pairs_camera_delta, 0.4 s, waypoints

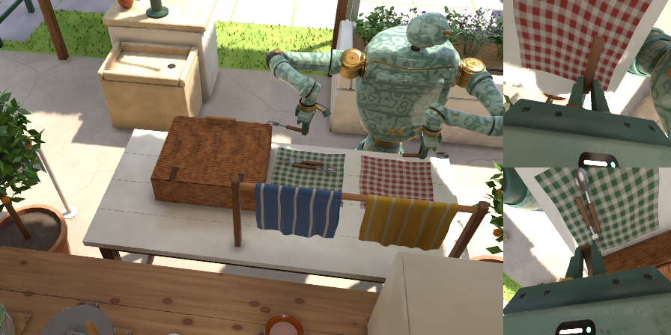R 221 -152 1906, 1 68 73, -36 68 -64, 15. L 686 -54 1865, 1 68 73, 7 -73 68, 15. Base. Camera 1474, 0 -68 -73

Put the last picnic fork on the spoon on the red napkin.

R: position x=+0 y=+1 z=+0 grip=-5 | L: position x=-28 y=+7 z=+7 rotation rx=+0.1 ry=+1.8 rz=+3.2 grip=-5 | base forward=+0 left=-1 turn_left=+0.0
